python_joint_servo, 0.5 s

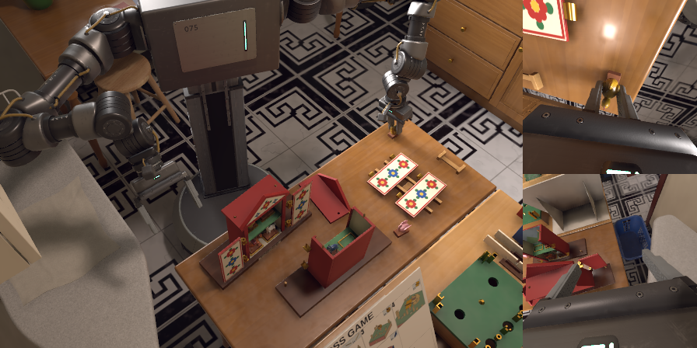R joints 87 45 -76 133 -80 -35 -28, 542 -205 341, 67 24 -71, 34 -94 0, 110. L joints 72 92 -130 115 -31 -32 -148, 214 586 38, 9 19 -98, -92 -36 -16, 26. Torso joints 823. Base. Camera 1151 -151 1314, -56 15 -82, 27 96 -1
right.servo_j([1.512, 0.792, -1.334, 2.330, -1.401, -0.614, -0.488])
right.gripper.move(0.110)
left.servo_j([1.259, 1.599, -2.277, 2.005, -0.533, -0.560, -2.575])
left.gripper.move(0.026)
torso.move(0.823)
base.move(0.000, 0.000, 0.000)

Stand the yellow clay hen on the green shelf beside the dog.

right.servo_j([1.508, 0.793, -1.332, 2.321, -1.395, -0.614, -0.500])
left.servo_j([1.328, 1.578, -2.146, 2.097, -0.803, -0.582, -2.397])
left.gripper.move(0.020)
